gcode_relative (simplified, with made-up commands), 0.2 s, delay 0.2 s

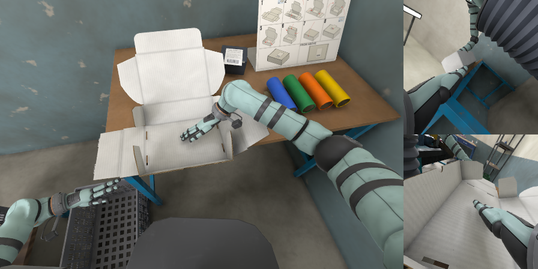R 441 -3 804, -30 -9 -95, 3 99 -10, 25, tips 47 87 62, 23 120 81, 3 129 85. L 261 332 721, 26 -53 -81, -36 72 -59, 26, tips 47 -87 62, 22 -120 82, 3 -130 84. Base. Head 2 50. Camera 138 4 1336, 53 2 -85, 3 -100 0

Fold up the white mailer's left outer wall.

T1 G91 G1 X-0.5 Y-0.1 Z0.2 A0.0 B0.0 C0.0 S10.2
T2 G91 G1 X3.4 Y-12.9 Z28.4 A3.3 B1.7 C-0.8 S25.1
T2 M100 (middle) 0.1 1.2 1.0
